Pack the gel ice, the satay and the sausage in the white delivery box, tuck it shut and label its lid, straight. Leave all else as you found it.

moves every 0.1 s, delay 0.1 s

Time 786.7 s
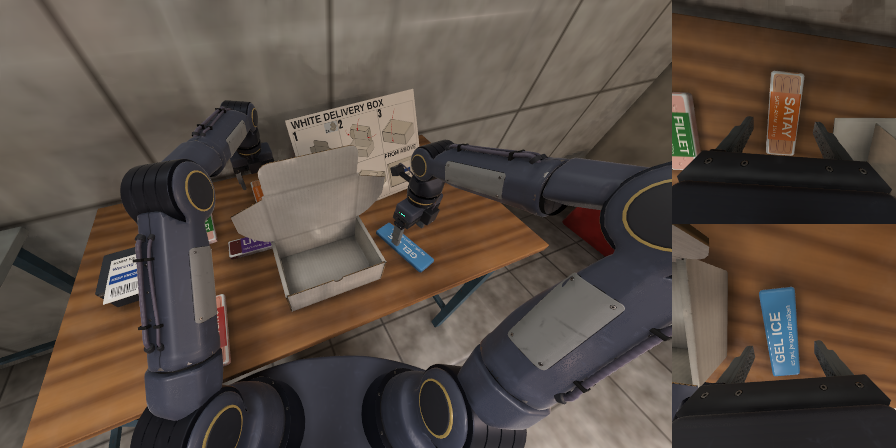C550 R548629349500600500580500560086e577539283 L439629400495599512591500541086e440561315 E497550

hold
R501499499
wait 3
R499508498 L500509499
R499518497 L500518499
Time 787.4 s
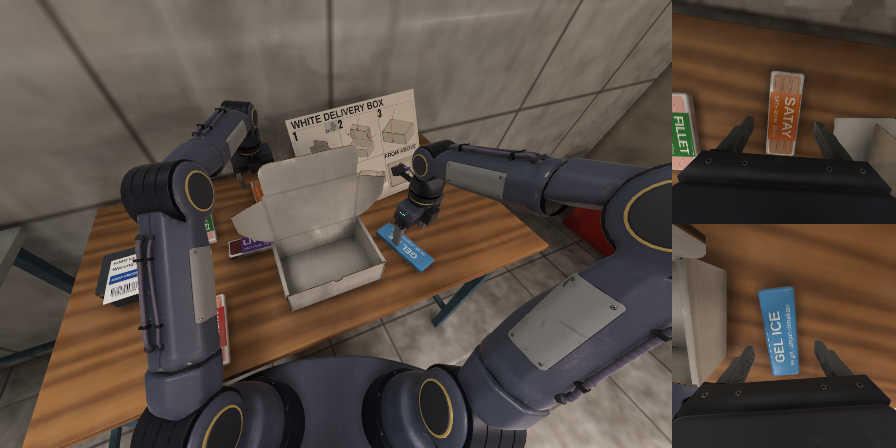C550 R548629349500600500580500560086e577539283 L439629400495599512591500541086e440561315 E497550

R499524497 L499525499
R499524498500499500500 L499524499
R499521499 L500521499
R500518499 L500517499
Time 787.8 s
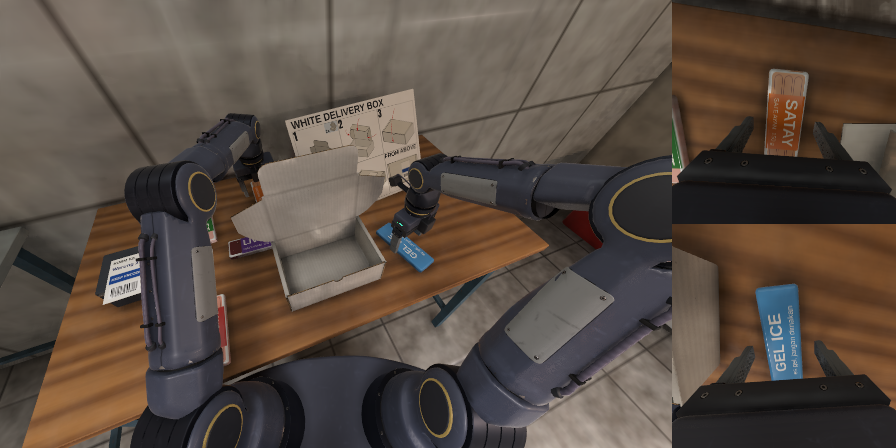C550 R548638349500600500580500560086e577541286 L439638400495599512591500541086e439563316 E497550

R500510499 L500510499
hold
hold
R500499499500500500464 L500499499500500500464
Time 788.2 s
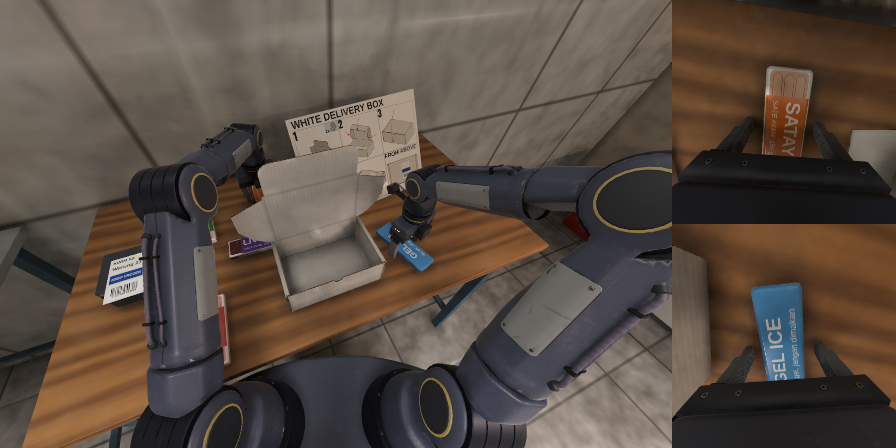C550 R548643348500600500579500561086e577542289 L439643400495599512591500541086e439564317 E497550

L500499499
hold
hold
hold
hold
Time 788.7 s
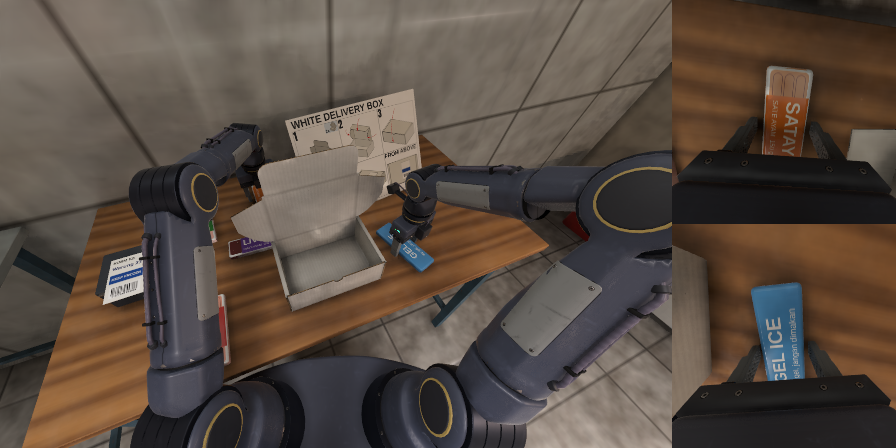C550 R548643348500600500579500561061e577542289 L439643400495599512591500541068e439564317 E497550

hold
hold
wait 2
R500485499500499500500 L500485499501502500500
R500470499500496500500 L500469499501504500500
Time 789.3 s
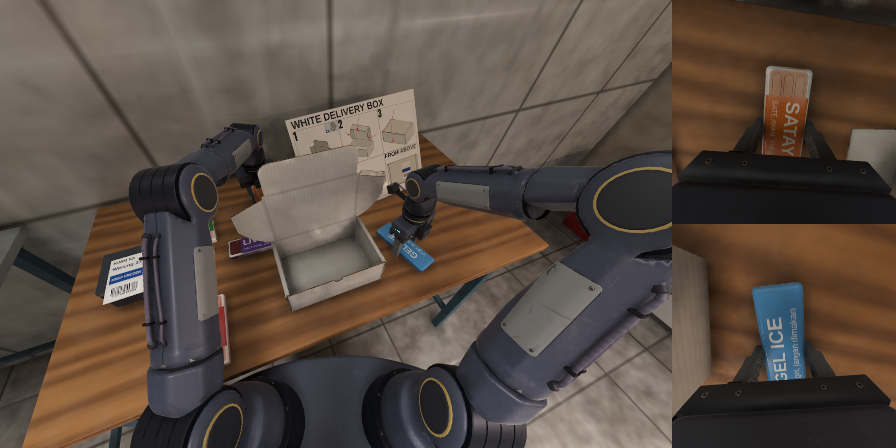C550 R548643348500600500579500561058e577542289 L439643400495599511591500540057e439564317 E497550

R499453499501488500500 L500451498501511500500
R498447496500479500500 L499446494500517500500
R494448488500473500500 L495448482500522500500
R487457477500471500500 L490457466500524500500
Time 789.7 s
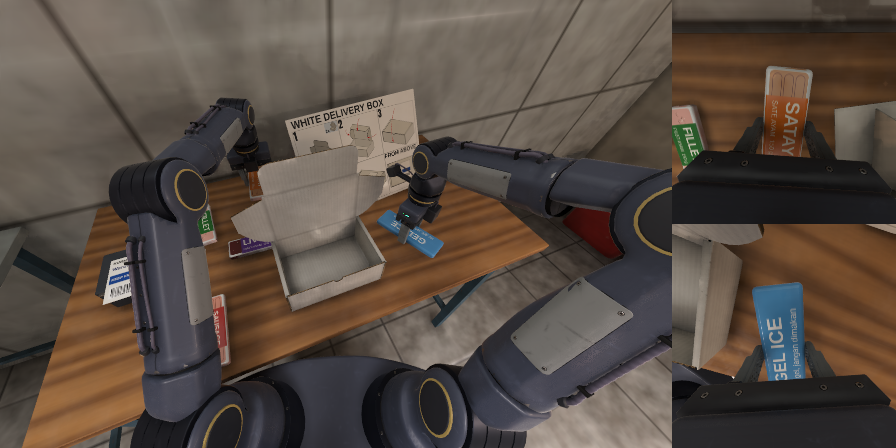C550 R547624347500600500565500576058e577539281 L438624398497599513597500523057e438560313 E497550

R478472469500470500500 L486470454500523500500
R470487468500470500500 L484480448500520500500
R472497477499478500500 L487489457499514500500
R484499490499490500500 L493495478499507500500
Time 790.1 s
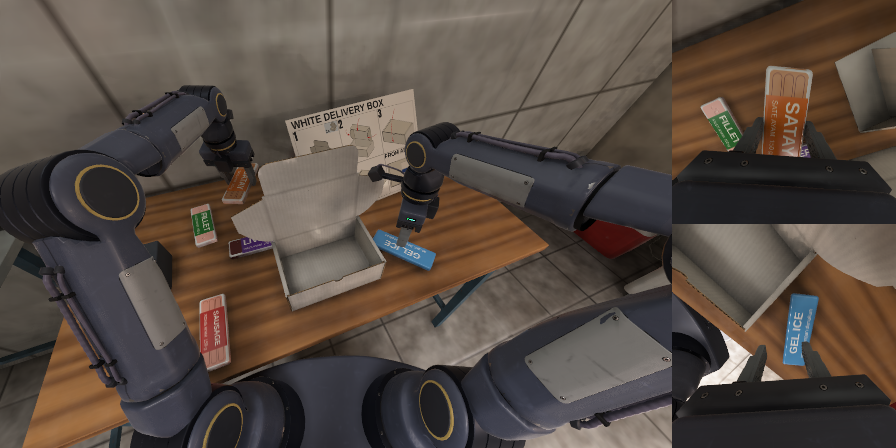C550 R538615336500600501528499596050e577536271 L433613380501599514600500492057e430546297 E497550

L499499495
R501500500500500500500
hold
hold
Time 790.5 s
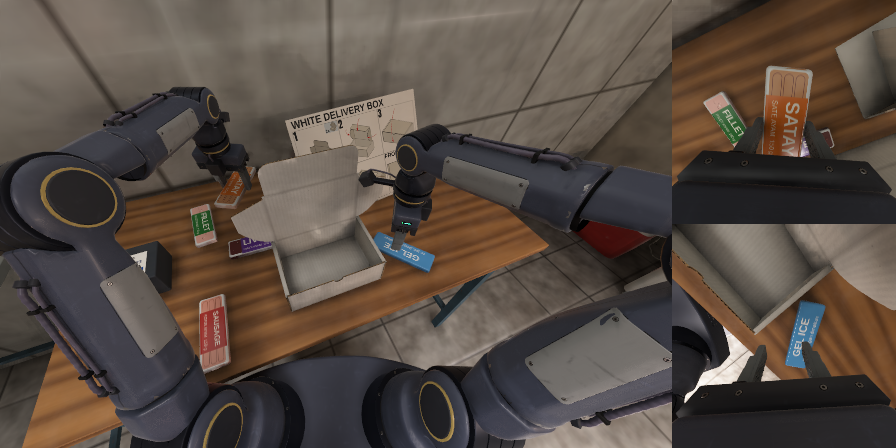C550 R535615335500600500523500597050e577536272 L432612377502599513599500489057e428544292 E497550

hold
R506508504500504500536
R512517510500509500500
R519526515500515500500
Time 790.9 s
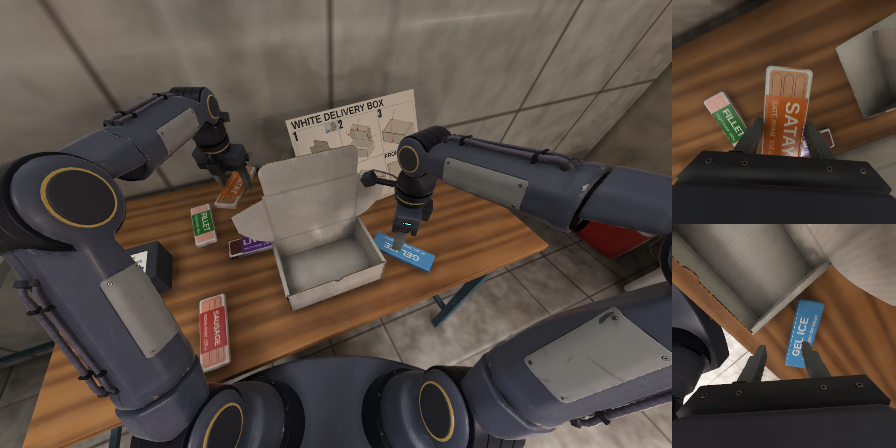C550 R537617336500600500527500596050e577536272 L432612377502599513599500489057e428544292 E497550

R521530518500518500500
R519527515500515500500
R514520512501511500500
R508510506501506500500
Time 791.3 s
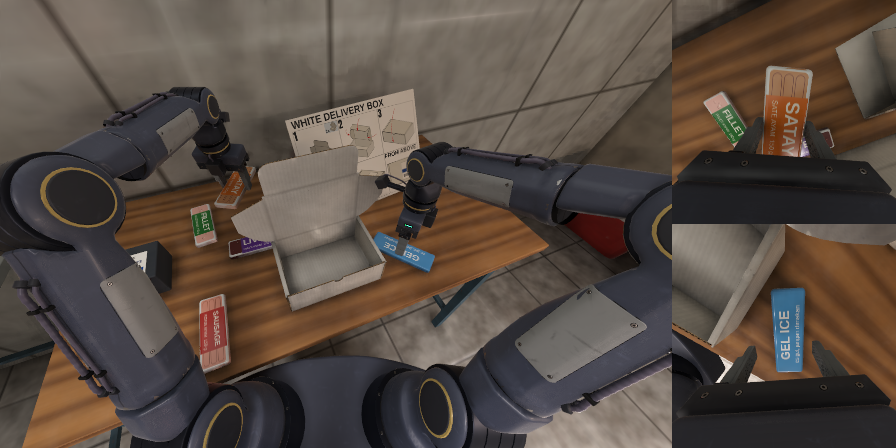C550 R544628343500600499547501588086e577538278 L432612377502599513599500489057e428544292 E497550

hold
hold
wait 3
R499499499
hold
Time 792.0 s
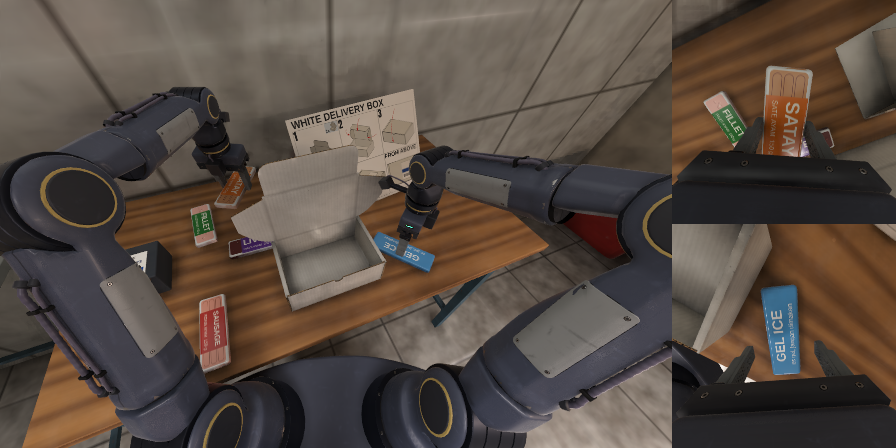C550 R546630344500600500550500587086e577538280 L432612377502599513599500489057e428544292 E497550

hold
hold
R499509499
R499518499
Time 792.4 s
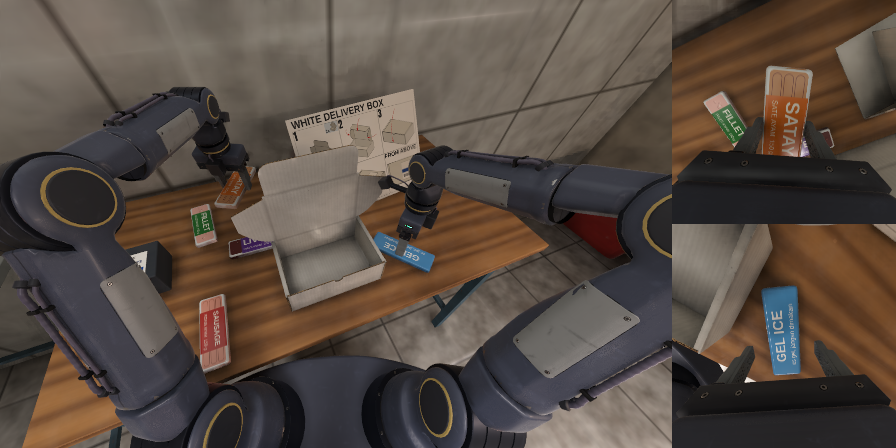C550 R545630344500600500550500587086e577538280 L432612377502599513599500489057e428544292 E497550

R499524499
R500524499
R500522499
R500518499
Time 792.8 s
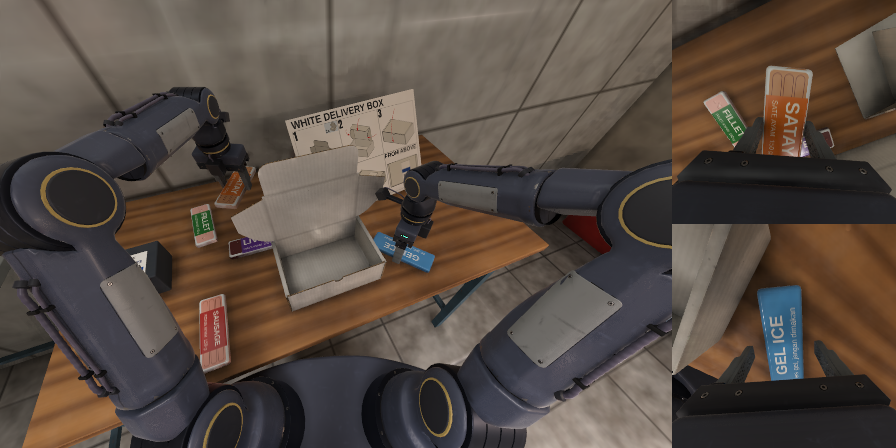C550 R545639344500600500550500587086e577540284 L432612377502599513599500489057e428544292 E497550

R500510500
hold
R500500499
R500499499500500500462
R500499499
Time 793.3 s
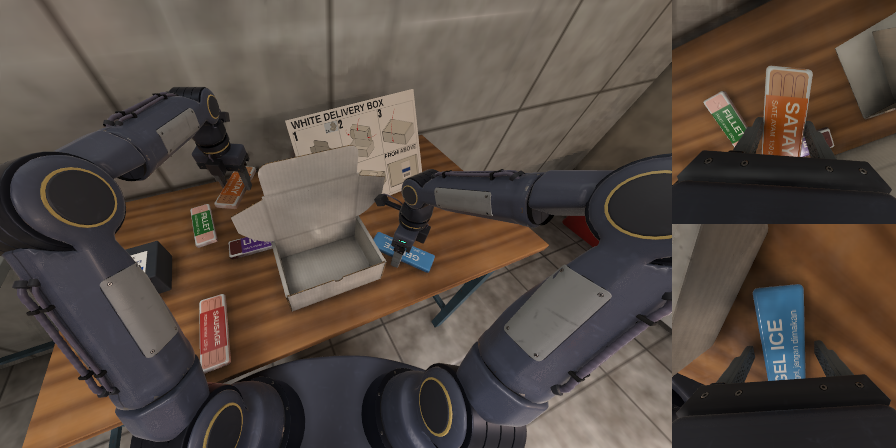C550 R545643344500600500550500587086e577541287 L432612377502599513599500489057e428544292 E497550

hold
hold
hold
hold
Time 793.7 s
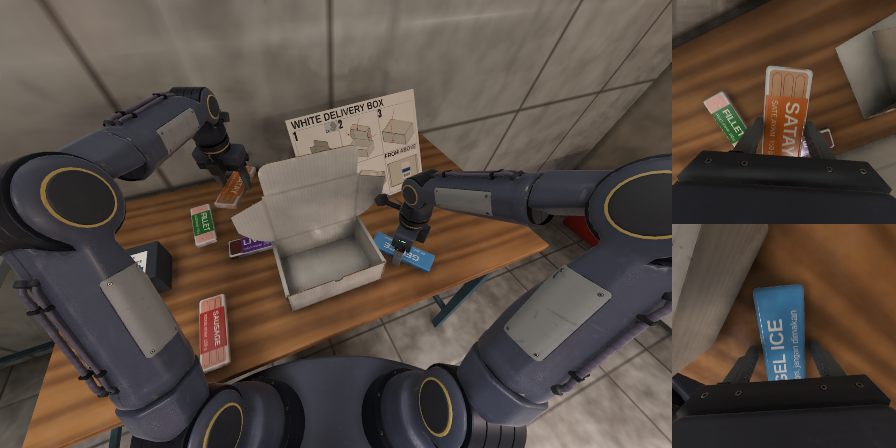C550 R545643344500600500550500587068e577541287 L432612377502599513599500489057e428544292 E497550

hold
hold
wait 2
R500485499500499500500
R500470499500497500500
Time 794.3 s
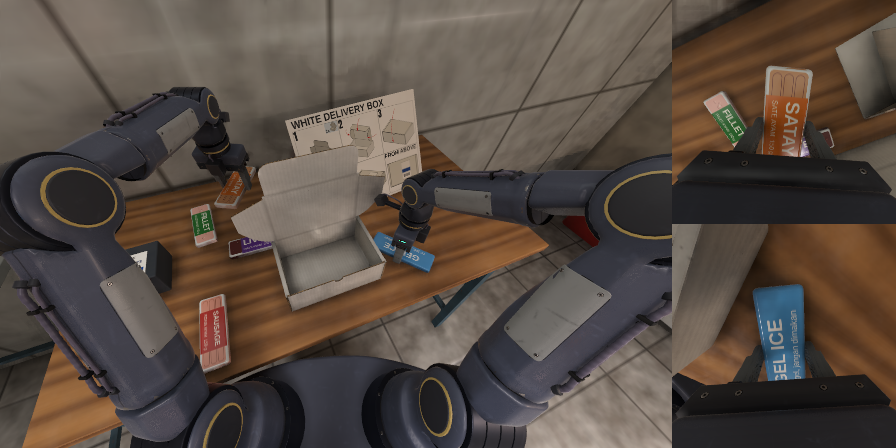C550 R545643344500600499550500587057e577541287 L432612377502599513599500489057e428544292 E497550

R500454499501492500500
R499446498500486500500
R496442493500483500500
R492446486500482500500
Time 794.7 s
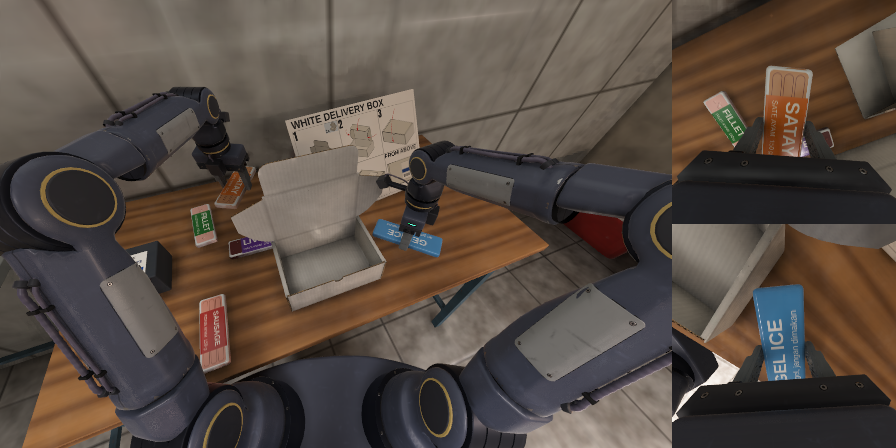C550 R545624344500600500537500593057e578538279 L432612377502599513599500489057e428544292 E497550

R483453478500479500500
R473461473500477500500
R459478476500478500500
R449493484500480500500
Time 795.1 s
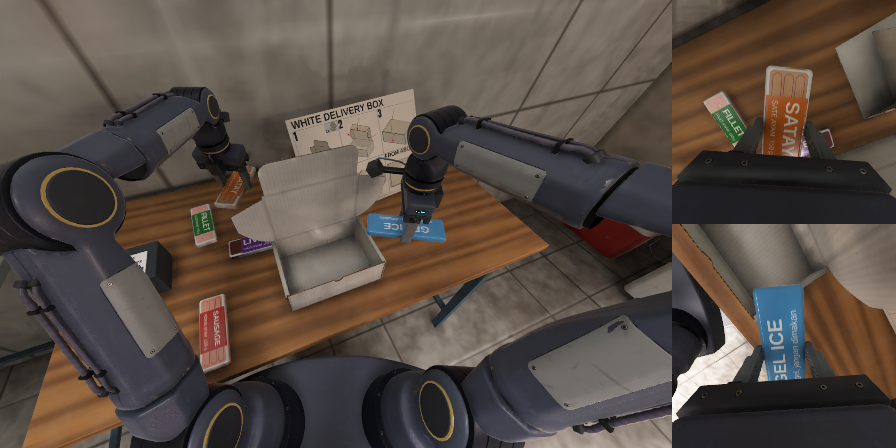C550 R536606335500600501508499600057e577536269 L432612377502599513599500489057e428544292 E497550

R443507490499482500500
R442512494500484500500
R443515495500484500500
R446517496500483501500
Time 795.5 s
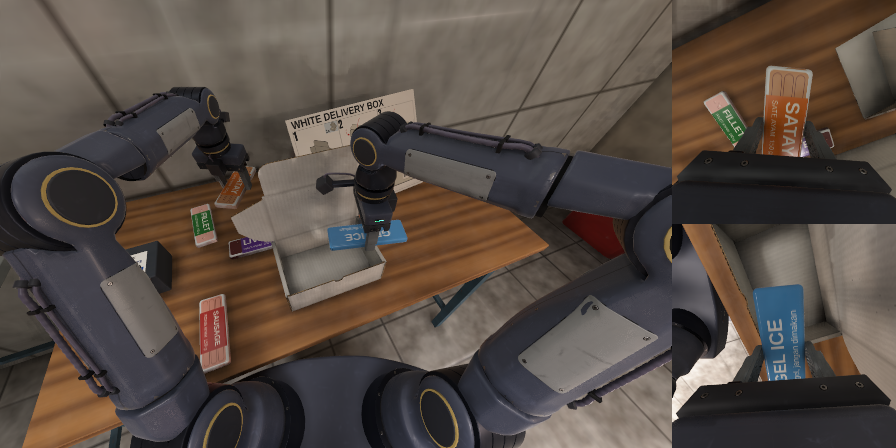C550 R514609331501600500484500599057e573536279 L432612377502599513599500489057e428544292 E497550

R453526496500485501500
R463534497501488501500
R478542498
R491545499500498500500
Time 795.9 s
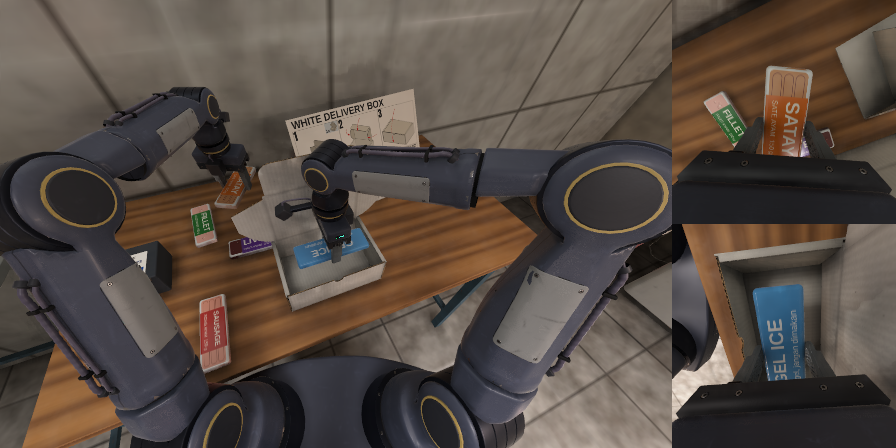C550 R496621330500600500464500593057e563540293 L432612377502599513599500489057e428544292 E497550

R499545499
R501539499
R501530499
R501519499500500501513e499507511
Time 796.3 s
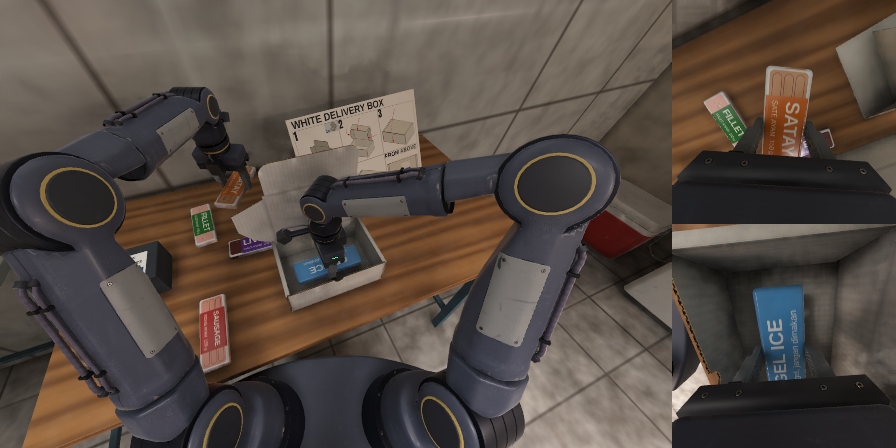C550 R494639330501600500464500593057e558544301 L432612377502599513599500489057e428544292 E497550

R501510499
hold
hold
hold
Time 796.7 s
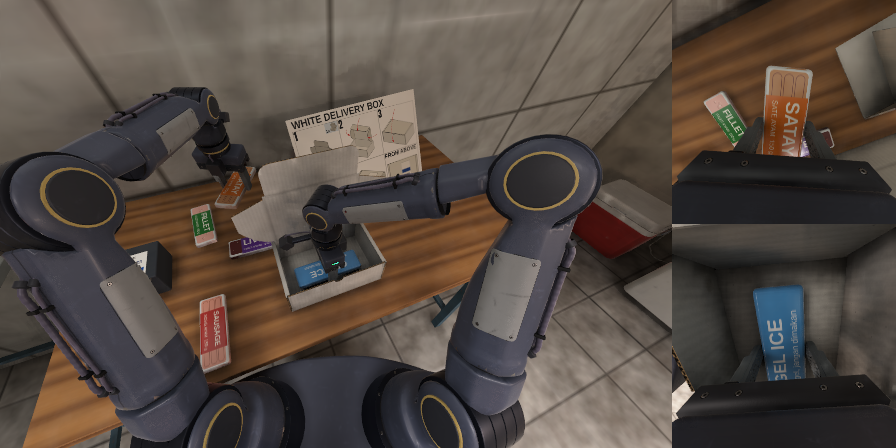C550 R494643330500600500464500593069e558546304 L432613377502599513599500489057e428544292 E497550

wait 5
R501500500
hold
hold
hold
R501486499
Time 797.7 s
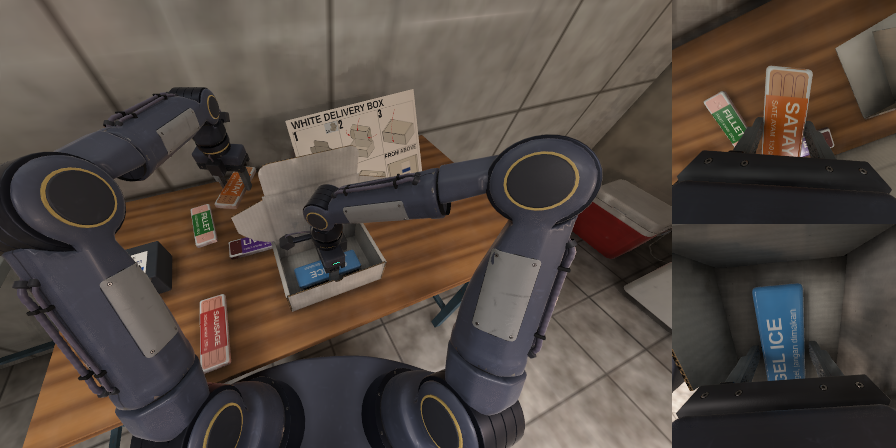C550 R495643330500600500464500593070e558546304 L432613377502599513599500489057e428544292 E497550

R501471499
R500456499
R502449498500501500500
R512450496500504500500
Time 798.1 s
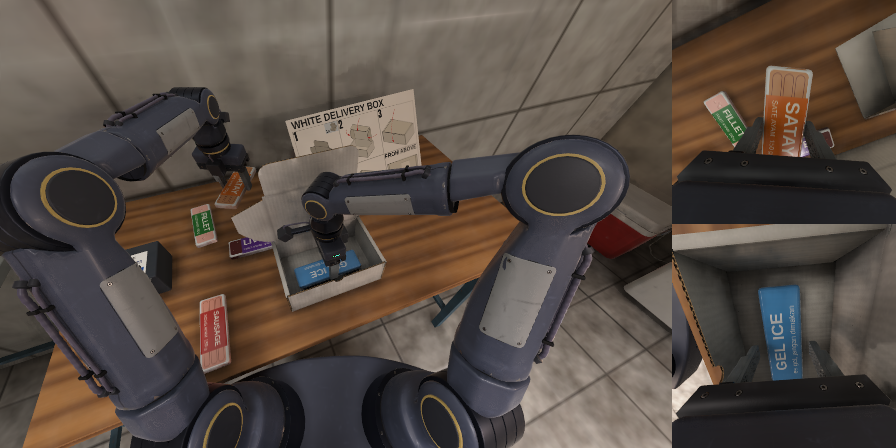C550 R495633330500600500464500593070e560543300 L432613377502599513599500489057e428544292 E497550

R525456493500509500500
R540471490500515500500
R549486488500520500500
R554497487500522499500
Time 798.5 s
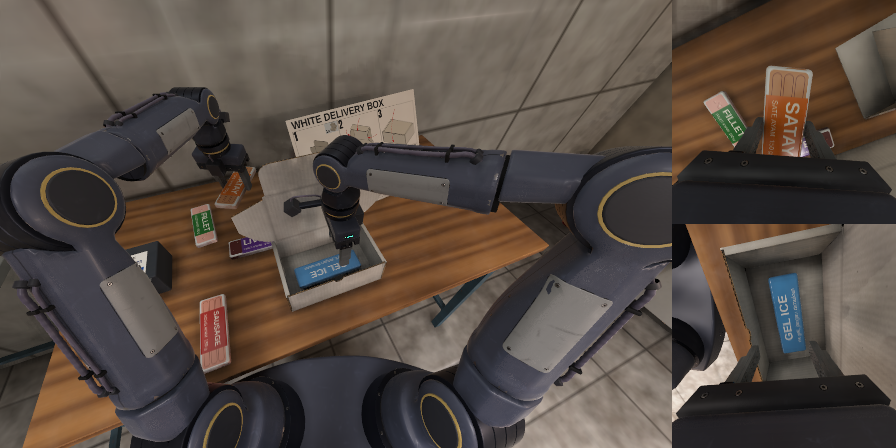C550 R504615328499600500475500597070e568538286 L432613377502599513599500489057e428544292 E497550

R554499487500522499500
R554500487500522500500
R553500487500521500500
R543499489499517500500
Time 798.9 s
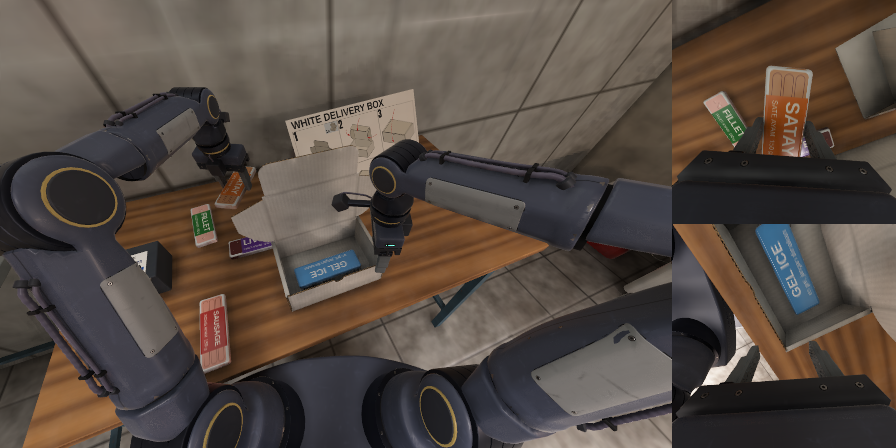C550 R526615323500600501507499600070e577535266 L432613377502599513599500489057e428544292 E497550

R532499491499512499500
R517500495500507499500
hold
hold
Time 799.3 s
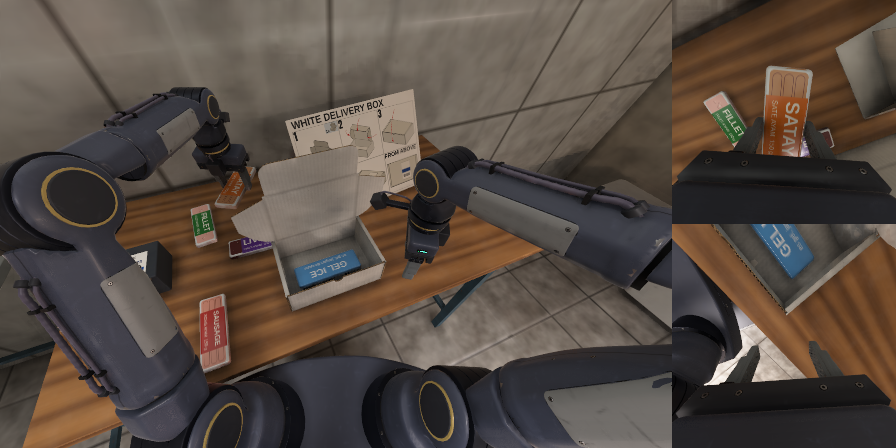C550 R540615320500600500525500597070e578534255 L432613377502599513599500489057e428544292 E497550

R500499499
hold
B499496507
B496489519
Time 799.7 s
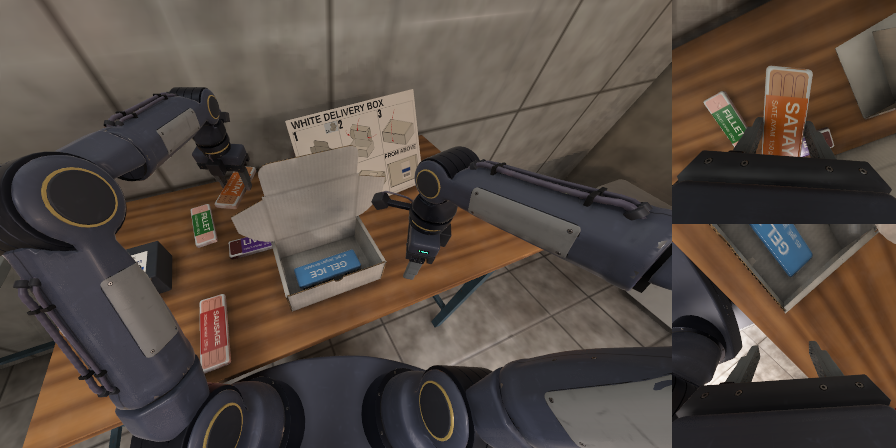C550 R540614320500600500526500597070e578534254 L432613377502599513599500489057e428544292 E497550

B494481533
B492474545
B490468557
B488463566
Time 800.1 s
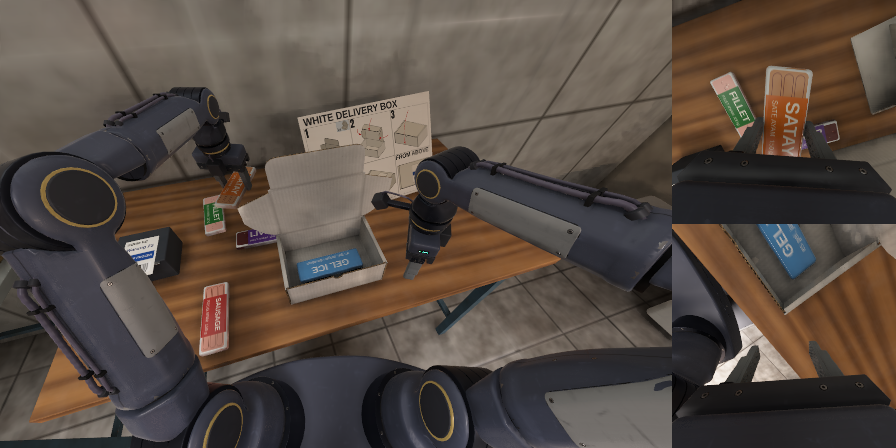C550 R540614320500600500526500597070e577534253 L432613377502599513599500489057e428544294 E497550

B487459572
B487456577
B487455579
B487455578
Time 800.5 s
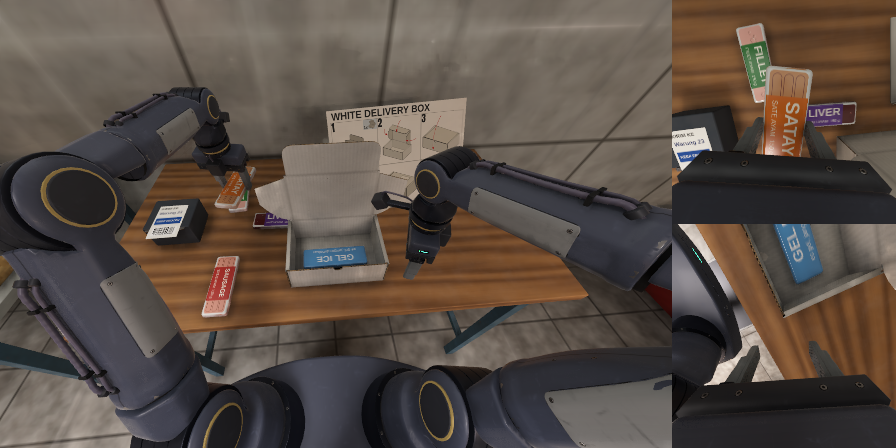C550 R540614320500600500525500597070e576534253 L432612377502599513599500489057e427544295 E497550

B487456577
B489461569
B490466560
B491471550
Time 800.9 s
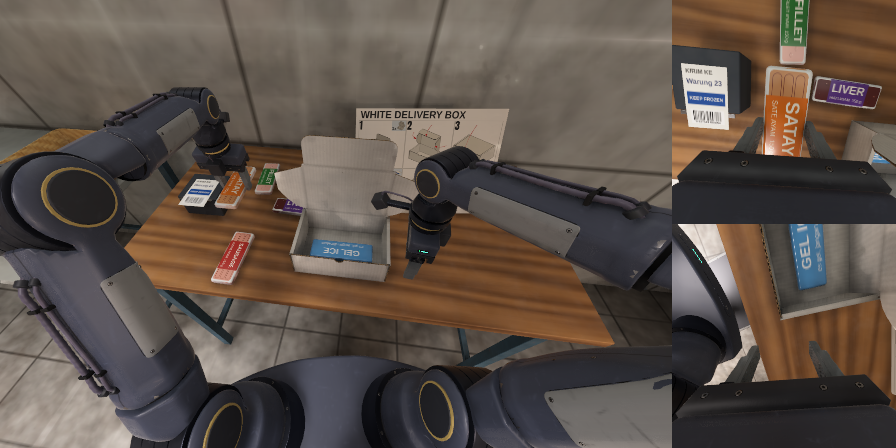C550 R540614320500600500525500597070e576534254 L432612378502599513599500489057e427544294 E497550

B493479537
B496487524
B498494511
hold
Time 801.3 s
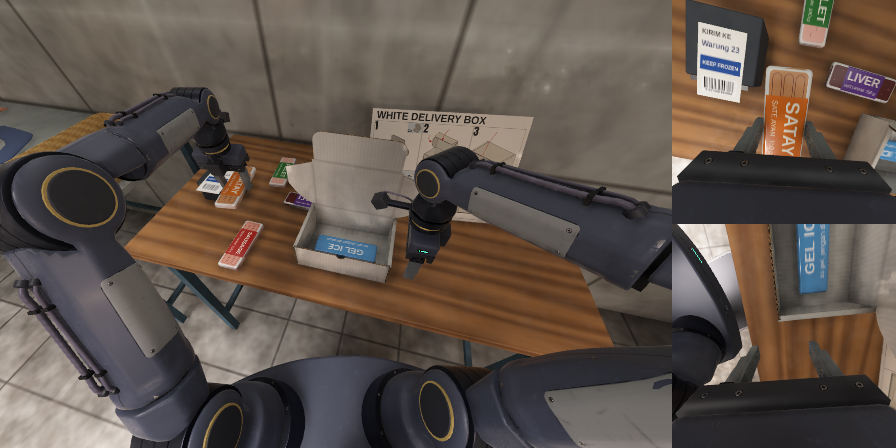C550 R540615320500600500525500597070e577534254 L432613378502599513599500489057e427544293 E497550

hold
hold
hold
L507499486500508500500
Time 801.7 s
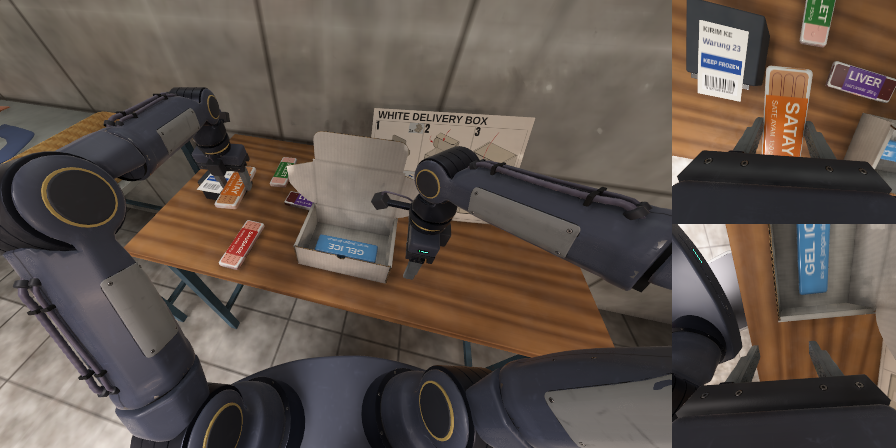C550 R540614320500600500525500597070e578534254 L432613377502599513599500489057e428544292 E497550

L514499472500516500500
L522498460500524500500
L527498457500528500500
L532499459500530500500
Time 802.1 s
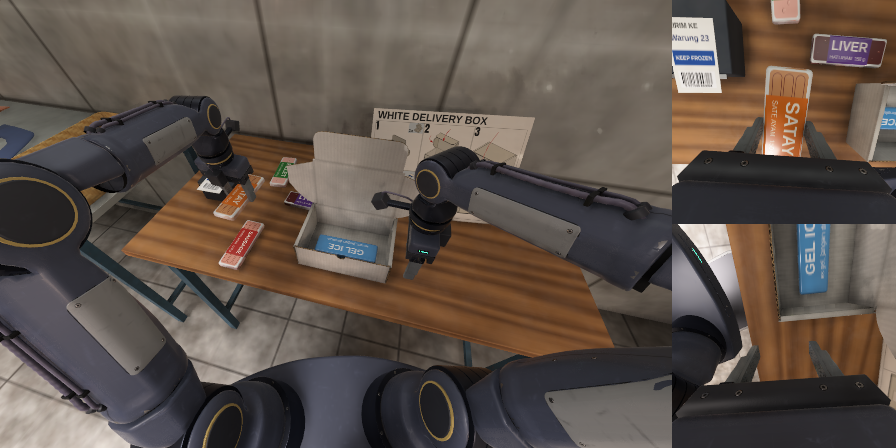C550 R540614320500600500525500597070e578534254 L439613366505599512594500465057e426540284 E497550

L536499464500531500500
L541500470499531500500
L545500474499531500500
L550500480500531500500
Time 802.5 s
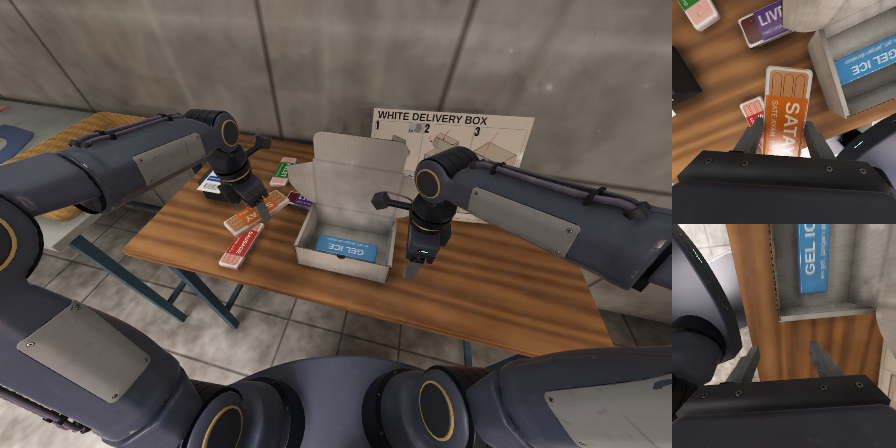C550 R540614320500600500525500597070e578534255 L454613352509599509570500428057e425537274 E497550

L553500485500532500500
L557501490500532500500
L559501495500531500500
L560501497500531499500
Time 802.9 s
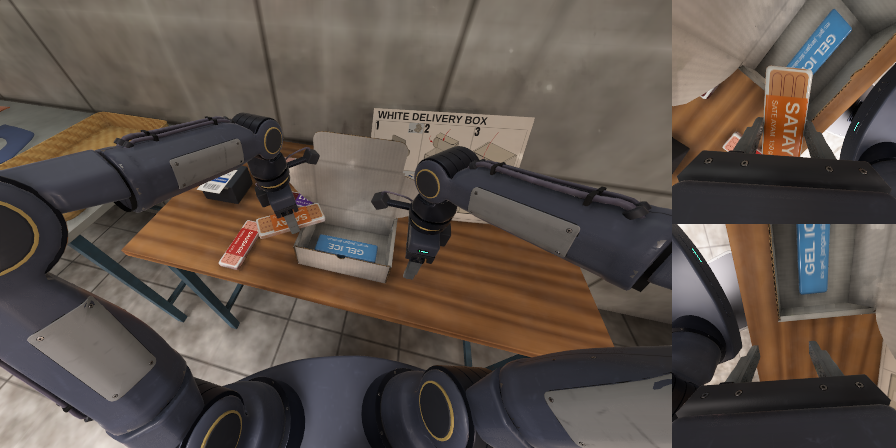C550 R540614320500600500526500597070e578534255 L476614347512599504531500405057e428537278 E497550

L558501497500531499500
L554505496500531500500
L549512497501529500500
L534526498501519500500
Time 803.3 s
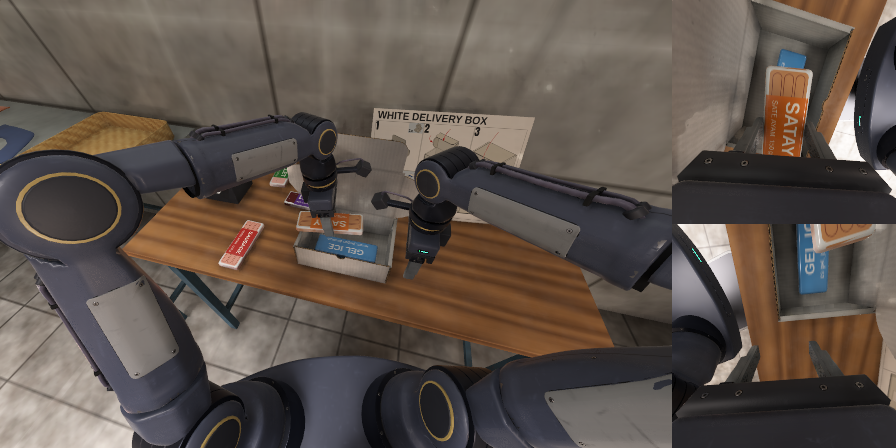C550 R540615320500600500525500597070e578534255 L499615346512599498488499401057e437540290 E497550

L522538499500509499500
L508542499
L502540499
L499529499
